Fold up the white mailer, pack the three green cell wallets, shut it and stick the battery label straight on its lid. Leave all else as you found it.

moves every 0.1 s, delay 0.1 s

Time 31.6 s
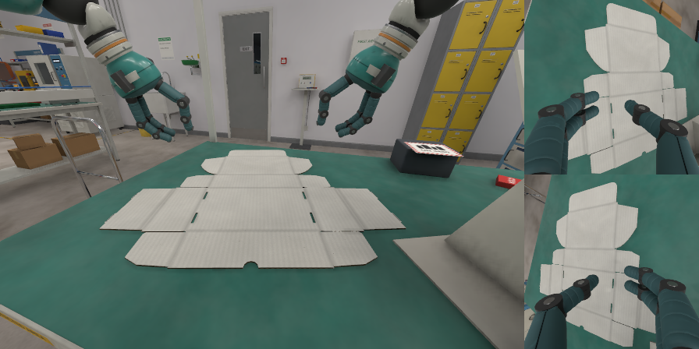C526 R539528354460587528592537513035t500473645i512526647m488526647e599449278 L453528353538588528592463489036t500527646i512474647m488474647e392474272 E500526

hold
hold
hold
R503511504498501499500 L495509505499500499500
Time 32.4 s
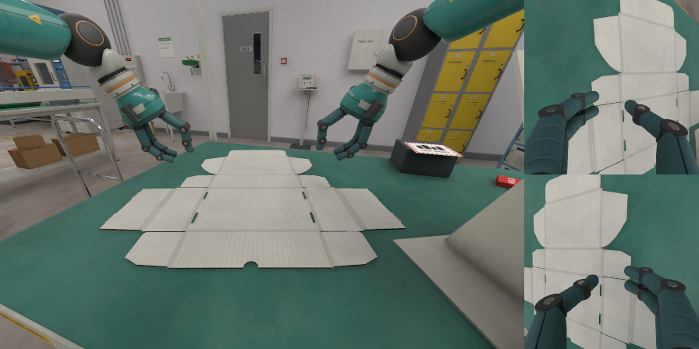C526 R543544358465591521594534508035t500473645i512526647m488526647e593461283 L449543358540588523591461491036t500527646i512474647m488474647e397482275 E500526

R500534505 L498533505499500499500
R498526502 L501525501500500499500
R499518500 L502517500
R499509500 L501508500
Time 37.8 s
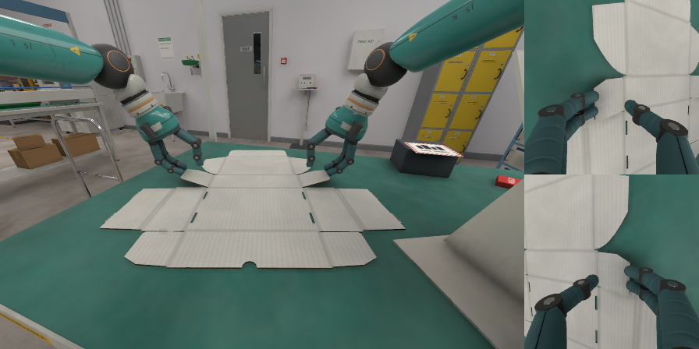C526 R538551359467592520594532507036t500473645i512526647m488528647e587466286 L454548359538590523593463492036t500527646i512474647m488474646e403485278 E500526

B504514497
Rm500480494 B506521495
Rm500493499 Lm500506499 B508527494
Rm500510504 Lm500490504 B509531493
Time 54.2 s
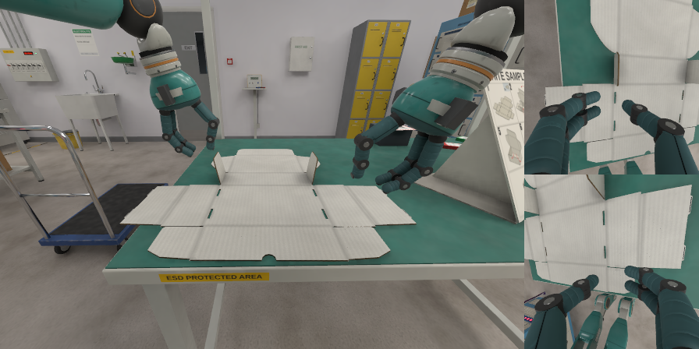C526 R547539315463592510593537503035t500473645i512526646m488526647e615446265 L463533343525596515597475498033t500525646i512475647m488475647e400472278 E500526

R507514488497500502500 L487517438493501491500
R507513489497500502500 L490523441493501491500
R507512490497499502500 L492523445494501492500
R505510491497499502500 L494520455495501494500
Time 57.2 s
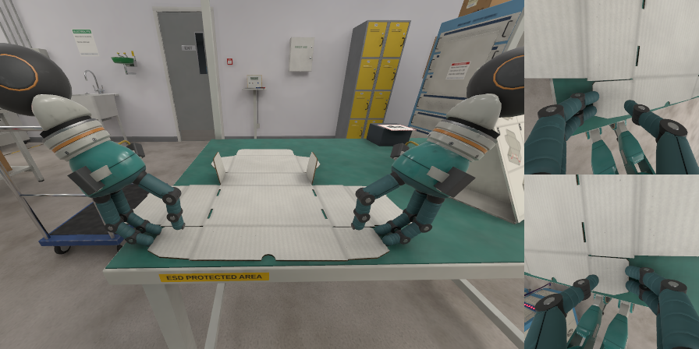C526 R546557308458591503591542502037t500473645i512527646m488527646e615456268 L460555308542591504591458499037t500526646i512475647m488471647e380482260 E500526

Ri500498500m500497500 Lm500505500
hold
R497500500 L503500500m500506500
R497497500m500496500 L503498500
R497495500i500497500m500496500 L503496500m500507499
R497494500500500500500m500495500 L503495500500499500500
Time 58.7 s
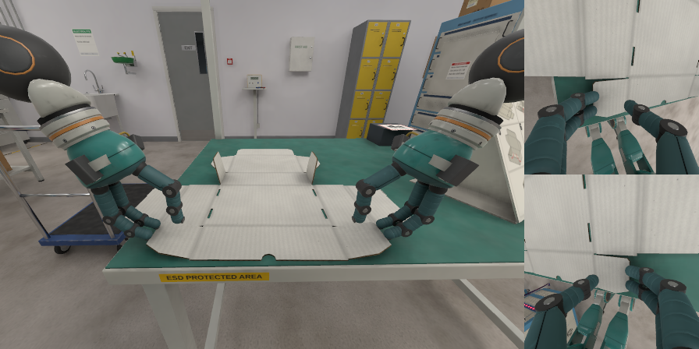C526 R546553308459591503591541502036t500473645i512527647m488527647e615453267 L460551308540591503591460500036t500526646i512475647m488472647e381480261 E500526

R491487500500500499500i500494499m500492498 L508487500500500500500m500514497
R489486500500500499500i500494499 L510486500500500501500
R487486500500500499500 L512486500500500501500
R485487500500500499500 L515487500500500501500m500514497
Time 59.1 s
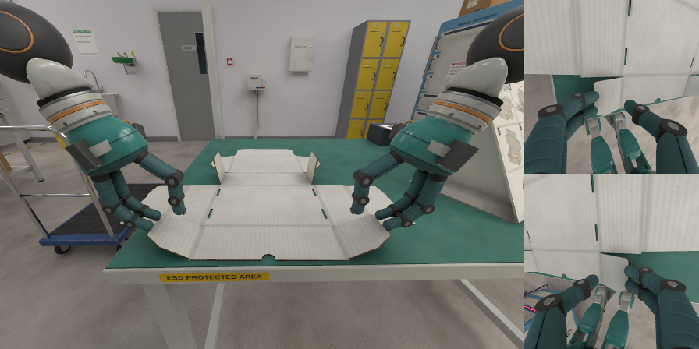C526 R544547308462592503593538501035t500473645i512525646m488526646e613449268 L462546308538592503593462500035t500526646i512475647m488473647e382477263 E500526

R483489499500500499500 L517489500500500501500
R481491499500500499500 L519491500
R478493499500500500500i500498500e485491509 L522493500500499500500i500497501
R476496499m500497500 L523496500i500499500m500503500
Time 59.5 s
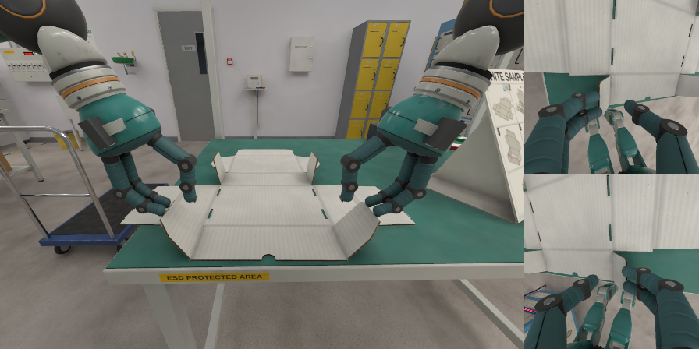C526 R537542308465594503594535502031t500473645i512521645m488522645e608444270 L469540308536593503593464500030t500526646i512475647m488485643e387476268 E500526

R475502499500500504500i500503501m500500501 L523501500500500497500m500498501
R475509499500500507500i500505502m500502502 L524506500500500494500m500494502
R477514500500500507500i500508503m500506503 L524510500500500492500m500491503
R479518500499500507500i500512504m500509505 L522514500500500492500m500487504
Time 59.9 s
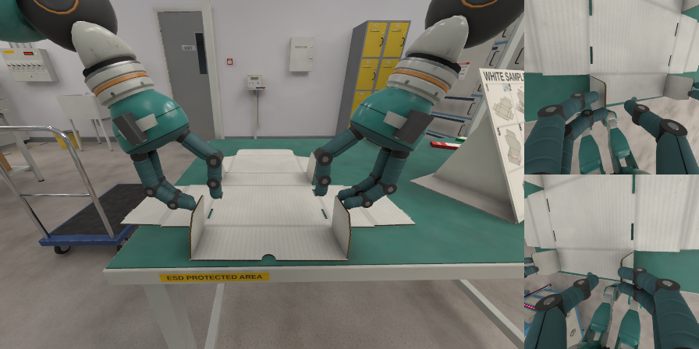C526 R527542308459591503591541502024t500473645i512515644m488515643e604447274 L479541309541591503591459500028t500526646i512474647m488488642e391480271 E500526

R482521500499500507500i500516504m500514505 L519517500500500493500m500484505
R482520500500500508500i500510502m500511503 L519517501501500493500m500486504
R484518500501500507500i500502499m500507501 L516517500501500494500m500491502
R487520500501500505500i500498499 L513520499500500495500m500494501e506514501
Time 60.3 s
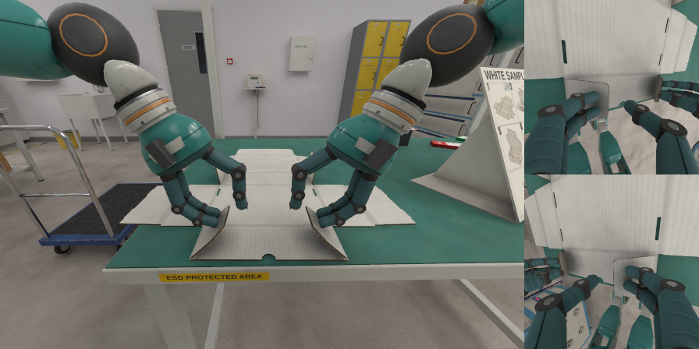C526 R518549307450587502587550502037t500473645i512528647m488526647e601455278 L488547309550587504587450500036t500526646i512474647m488473647e394487272 E500526

R492515500500500503500m500503500 L508516500500500497500
R497507500m500501500 Lm500499500
R504493500 L496493500m500499500
R512480500 L488480500m500500501
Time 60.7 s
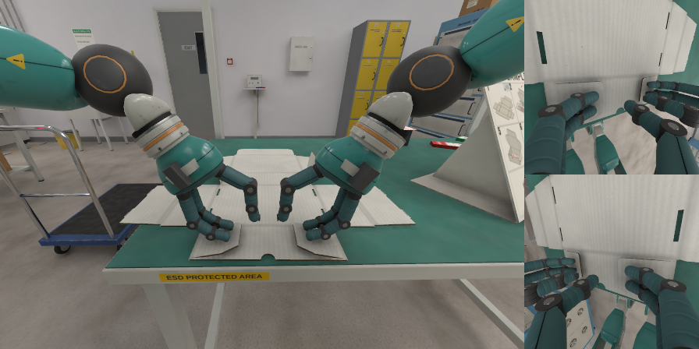C526 R516553307447585502585553502036t500473645i512526646m488527647e601458279 L490552309553585503585447500037t500526646i512474647m488471647e395489272 E500526

R525466500m500501500 L475465501m500501500
R536461499e533480471 L463461500
R548466501m500498499 L452467502m500503499
R555477505501500499500m500497499 L444478506500500501500
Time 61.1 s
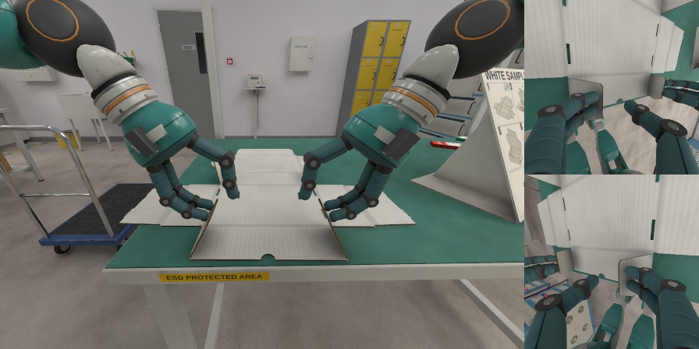C526 R528539308447585503585553502037t500473645i512526646m488528647e614451267 L478537309553585504585447499037t500526646i512474647m488471647e383478264 E500526

R556495518503500498500 L445495518502500502500
R551508531506500496500 L449509532503500504500
R548517539507500495500 L452518539504500505500m500501500
R546517540507501495500 L454519541504500505500
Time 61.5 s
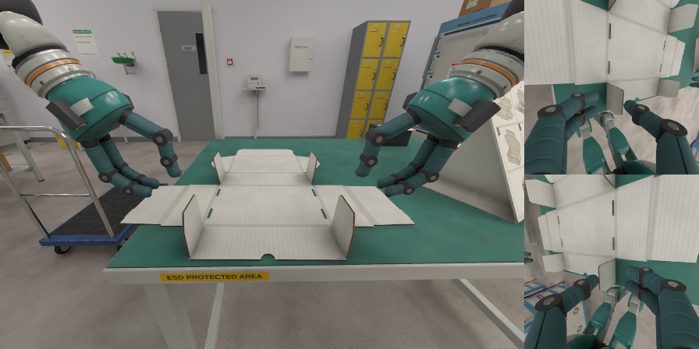C526 R551538317451586508587549505036t500473645i512526646m488526647e622454260 L455536318550587507587450498036t500526646i512474647m488473647e378477258 E500526

R542516536506501495500e498510505 L459518537504500505500
R535514531506501496500 L465515531504499505500
R525511522505501497500 L474511522503499504500
R517507514503500497500 L484507514502500503500
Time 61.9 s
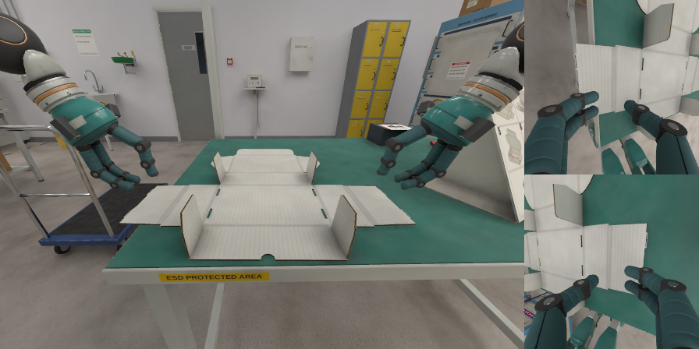C526 R568545332456588517590543508035t500473645i512526646m488526647e622459261 L438543333544589512590456496035t500526646i512474647m488474647e380480260 E500526

R508503507 L492503507
hold
hold
hold
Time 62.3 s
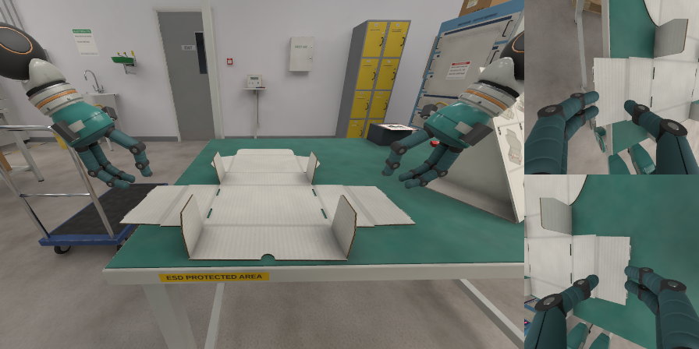C526 R571546335458589518591541509035t500473645i512526646m488526647e621460262 L435544335542590513591458495035t500526646i512474647m488474647e380480261 E500526

hold
R500512501 L501512501
R499524502 L502523502e505508504
R499527502500501500500 L502525502
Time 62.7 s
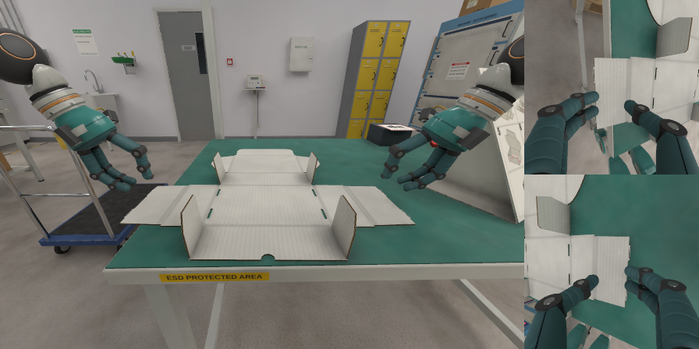C526 R571551335458589518591541509035t500473645i512526646m488526647e620463264 L435550336542590513591458495035t500526646i512474647m488474647e382482261 E500526

R499520503 L502517503
R496511501 L504511501
R493504500 L507504500
R492500499 L507500500
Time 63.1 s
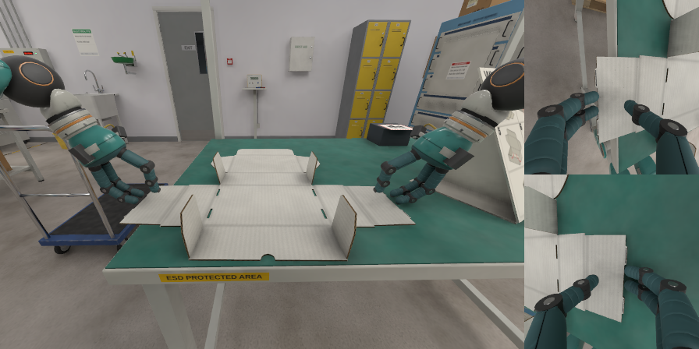C526 R569557336458589519591541509035t500473645i512526646m488526647e619466265 L437554336542590513591458495035t500526646i512474647m488474647e383485263 E500526

R492500500 L507500500
R495499500 L505499500
R497498500 L503498500
R498496500m500497500 L502497500m500504499
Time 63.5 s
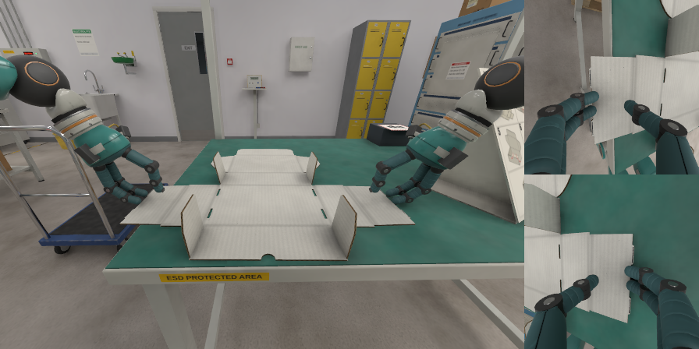C526 R567556335458589519591541509037t500473645i512526646m488529647e618465266 L438554336542590513591458495037t500526646i512474647m488471647e384485263 E500526

R498494500m500496500 L502495500m500505499
R498492500500500500500m500495499 L502493500500499500500m500506499
R498493500500500499500m500493499 L502493500500499501500m500507499
R498496500 L502496500m500508499
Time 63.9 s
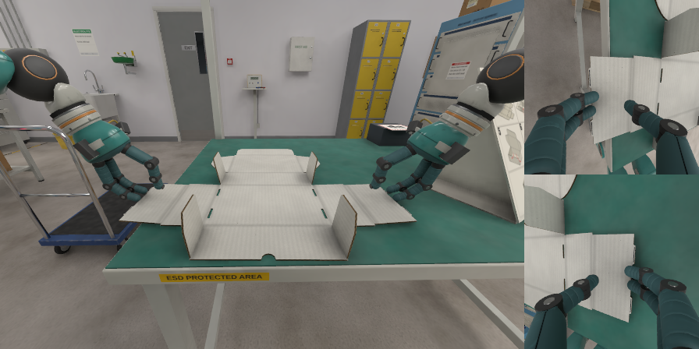C526 R567553336459589519591540509037t500473645i512526646m488530647e618463265 L439552336541590513591459496037t500526646i512474647m488470647e383483263 E500526

Rm500491498 Lm500509498
Lm500510498
Rm500490498 Lm500510498
R498499500m500489498 L502498500m500511498
R496496500 L504495500m500511498
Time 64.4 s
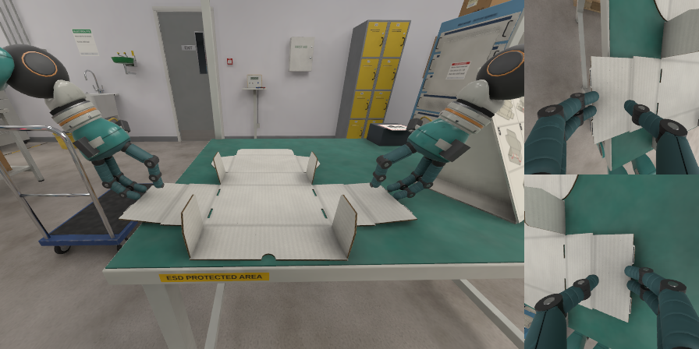C526 R567553336459589519591540509037t500473645i512526646m488529647e618463265 L438551336540591513591460496037t500526646i512474647m488471647e383483263 E500526

R494492500500500500500m500488497 L506492500500500500500m500512498
R492489500500500499500 L509488500500500501500m500512497
R489487500500501499500m500486497e496487502 L511486500500500501500m500513497
R486486500500501499500e494486503 L514486500500500501500m500515496
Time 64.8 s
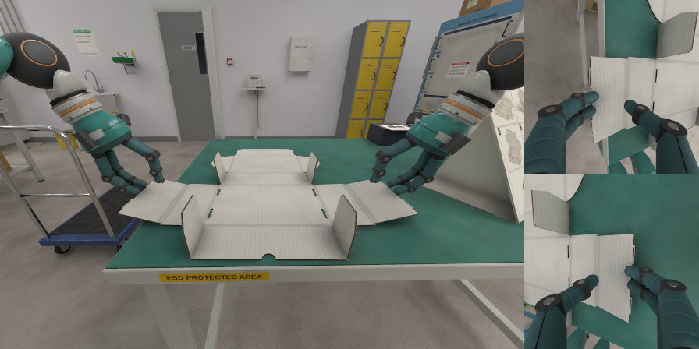C526 R565549336462590519592537508038t500473645i512526646m488530647e618459266 L440547336538592513592462496037t500526646i512474647m488470647e384480264 E500526

R484487500500500499500m500484496 L515487500500500501500m500516496
R482488500500500499500m500483496 L518488500m500517496
R481492500m500482496 L519492500500500500500m500517496
R479494499 L521494500m500517496
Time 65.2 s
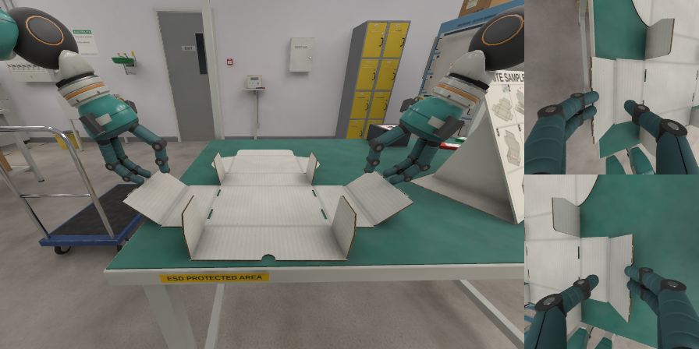C526 R561543336465592520594534508036t500473645i512526646m488528646e615454267 L445541337535593514594465496036t500526646i512474647m488473646e386477267 E500526

R481498499499500501500m500484497 L519497500
R495501498499500502500 L504499500m500509500
R511497498m500498501 L489495499500500498500m500501502
R513482499m500506503 L487480499500499499500m500493503
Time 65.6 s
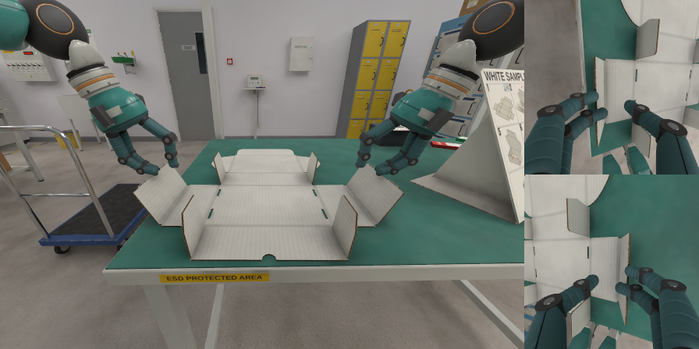C526 R559541335464591519593535508029t500473645i512527647m488512643e615454266 L447539336536592513593464496029t500526646i512474647m488487643e386476266 E500526

R506467500500500500500m500511503 L494468500500499501500m500489503
R500468499500500498500m500511503 L500468501m500489503
R498476500m500508502 L502476500500500502500
R498486500m500505501e498490499 L502486500m500496501
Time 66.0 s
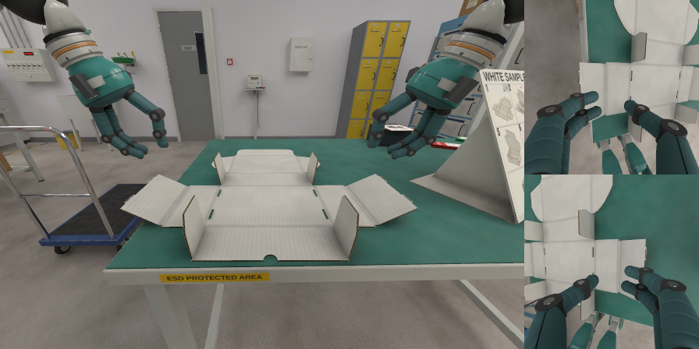C526 R560529336465592520594534508034t500473645i512526646m488523646e617448264 L446527336534593514594466497034t500526646i512474647m488477647e385471266 E500526

L501495500m500498500
R500500500500500499500
hold
hold
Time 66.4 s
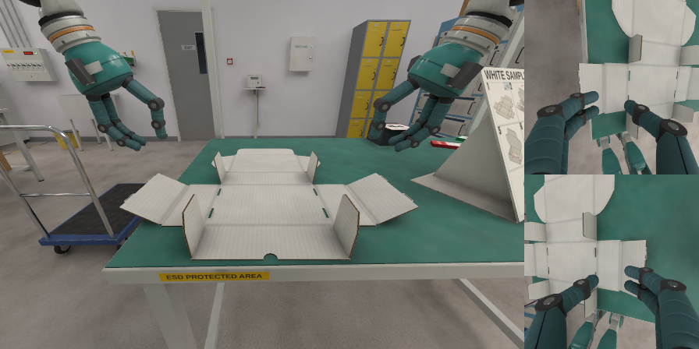C526 R560526336466592520594533508035t500473645i512526646m488526647e616446264 L446524337534593514594466497035t500526646i512474647m488475647e385470266 E500526

L500501500
hold
hold
R499501500
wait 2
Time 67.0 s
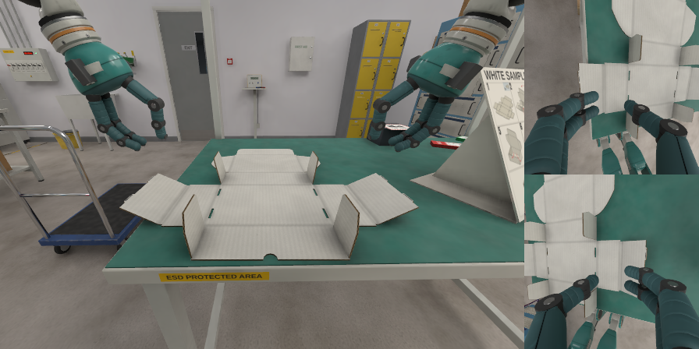C526 R560527336466592520594533508035t500473645i512526646m488526647e616446264 L446525337534593514594466497035t500526646i512474647m488475647e385470266 E500526

hold
R487502499498501498500t500491500i500508500m500509500 L507502490502500501500t500495500i500505500m500505500
R471503497496501495500t500483500i500517500m500517500 L515505479506499503500
R453504495494501492500t500479500i500521500m500521500 L522507467509498505500t500495500i500505500m500505500
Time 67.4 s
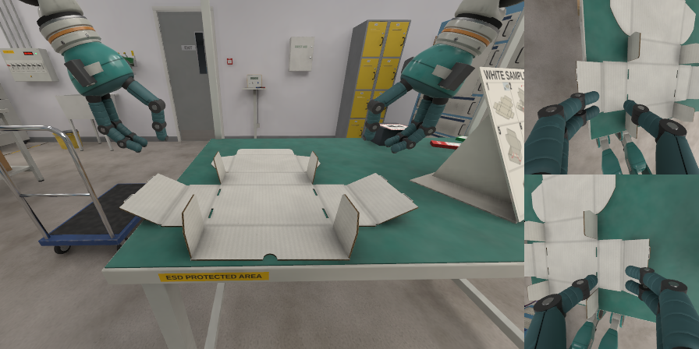C526 R554528335469594517595530506049t500466645i512532647m488533647e612445267 L449526332532593518595468496029t500523646i512477647m488478647e383469265 E500526

R442506494492501489500 L528509458511498506500t500497499i500502499m500502499
R435511493491501488500e435493536 L533510452512498507500t500490497i500507498m500508498e498495498
R433517493492501487500 L535511451513497508500t500498500i500502500m500502500
R437526495494501486500 L534511453513497507500t500494498i500505499m500505499
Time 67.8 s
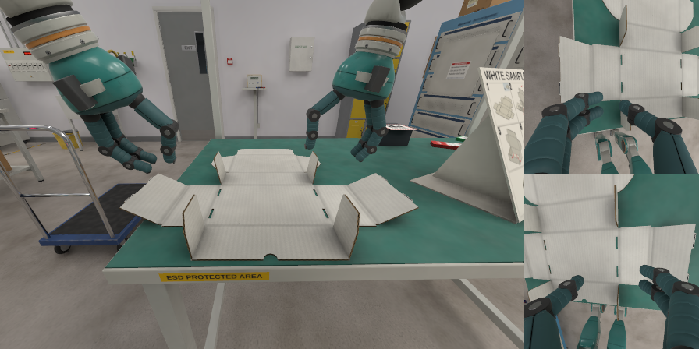C526 R528532332486599506599514502079t500451645i512548647m488547647e586443282 L462530314520591535598480495016t500516644i512482645m488483646e383468264 E500526

R445535496495501486500 L531514459511498506500t500504501i500499501m500498501
R455538496496501489500 L522518479507499504500
R466537497498501492500 L513523498503499502500t500504502
R482535499499500495500 L507525509t500502501
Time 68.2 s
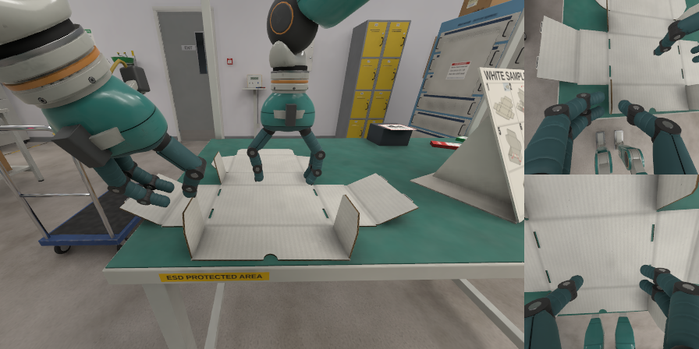C526 R509548330503600500600497500080t500451645i512548647m488548647e559454289 L472538304513588546599488495020t500519645i512482646m488482646e390477271 E500526

R494532499 L505524511
R500525500 L503518510
R500517500 L502512506501500500500
R500509500 L501506503
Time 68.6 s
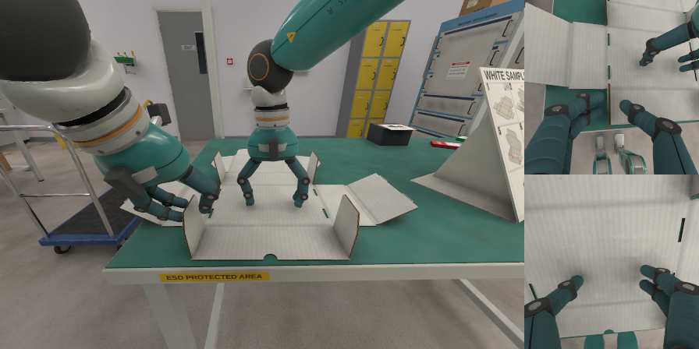C526 R507558330505600499600495501079t500451645i512548647m488548647e555462290 L473546308513588546599488495021t500520645i512482646m488482647e393483272 E500526

hold
hold
hold
Rt500498501
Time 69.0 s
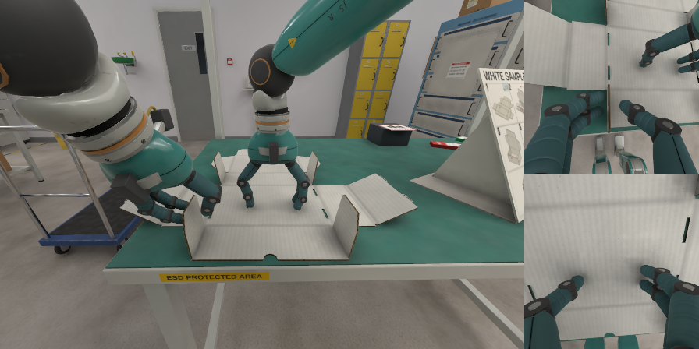C526 R507559330504600500600496501078t500452645i512548647m488548647e555462290 L473546308513587547599488495021t500520645i512482646m488482647e393483272 E500526

hold
hold
Rt500497501 L500499502
hold
hold
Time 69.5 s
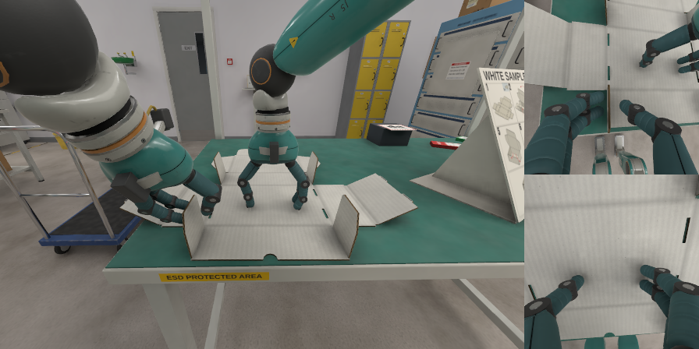C526 R507559330503600500600497501079t500452646i512548647m488548647e556462290 L473546309513587547599488495021t500520645i512482646m488482647e393483272 E500526

Rt500497500
hold
R500506500
R501508500t500496500
R501511500
R501513500
R501515500
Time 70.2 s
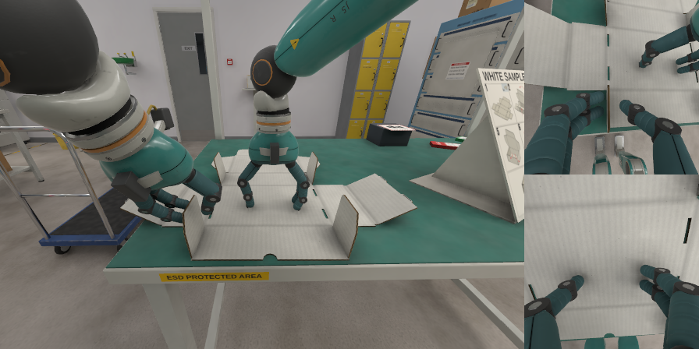C525 R506559330502600500600498501078t500452645i512548647m488548647e556462290 L473546309513587547599488495021t500520645i512482646m488482647e393483272 E500526

R501516500t500495501
hold
Rt500494501
hold
Rt500493501
hold
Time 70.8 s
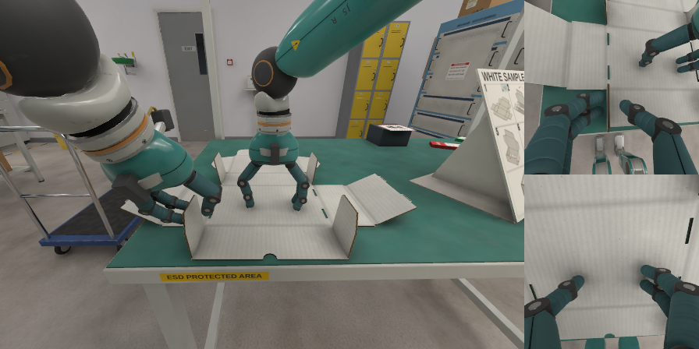C525 R506559331501600500600499501078t500452645i512548646m488548646e556463291 L473546309513587547599488495021t500520645i512482646m488482647e393483273 E500526

R501517500 Lt500495500i500504500m500505500
Rt500492501
Lt500495500i500504500m500505500
Ri500500501 Lt500495500i500504500m500505500
Rt500491501 Lt500495500i500504500m500505500
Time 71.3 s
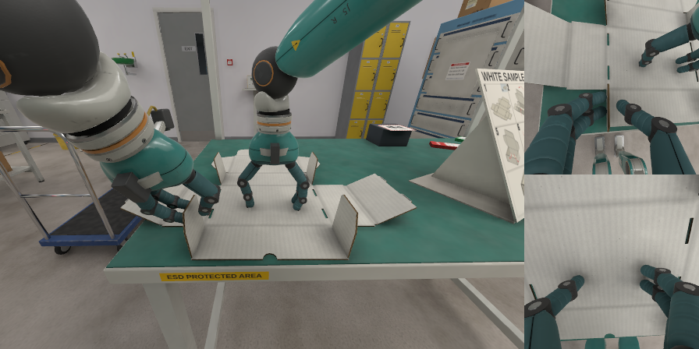C525 R506559331501600500600499501078t500452645i512548646m488548646e556463291 L473546309513587547599488495011t500514645i512486646m488487647e393483273 E500526

Lt500495500i500504500m500505500
Lt500495500i500504500m500505500
Rt500490501 Lt500495500i500504500m500506500
Rm500500501 Lt500498500i500505500m500501500
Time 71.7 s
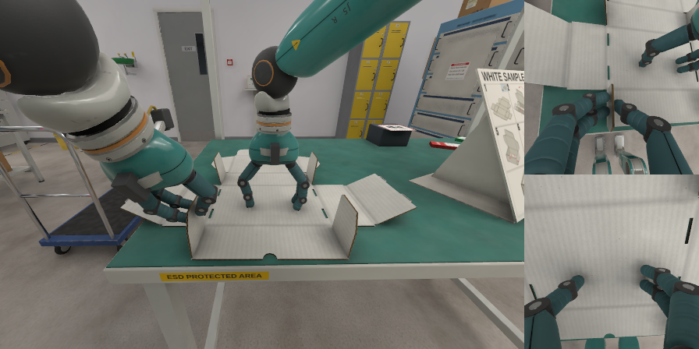C525 R506559331501600500600499501078t500452645i512548647m488548646e556463291 L473546309513587547599488495001t500509646i512490646m488491647e393483273 E500526

Rt500490501 Lt500501500i500505500
Lt500494497i500503498m500506497
Rt500489500 Lt500484492i500509495m500514494
Lt500475486i500515492m500520491
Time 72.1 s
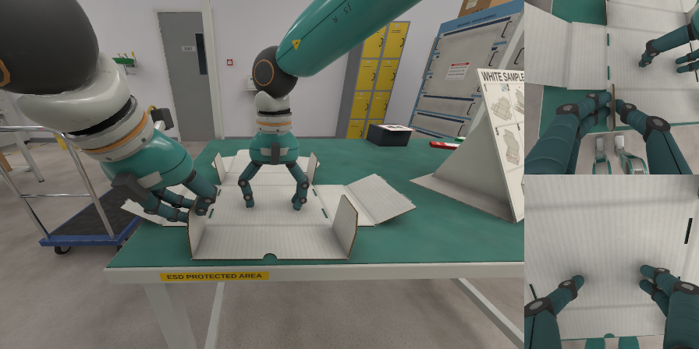C525 R506559331501600500600499501078t500452646i512548647m488548647e556463291 L473546309513587547599488495000t500508645i512492646m488492647e393483273 E500526

Rm500501500 Lt500474484i500518490m500522489
Rt500489500i500501500 Lt500475485
Li500518491
Rt500488500
hold
Rm500502500
hold
Ri500502500
hold
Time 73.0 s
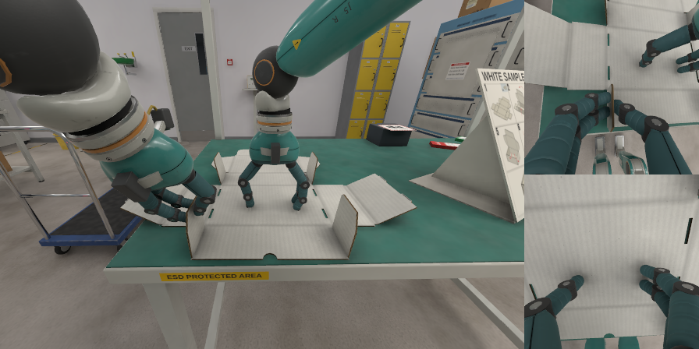C525 R507559331501600500600499501079t500452646i512548647m488548647e557462291 L473546309513587547599488495000t500507645i512493646m488493647e393483273 E500526

Rt500487500
hold
Rt500487499m500502500
L500501503
Rt500487499
Rm500503500
Ri500502500 L500502503
Ri500502500
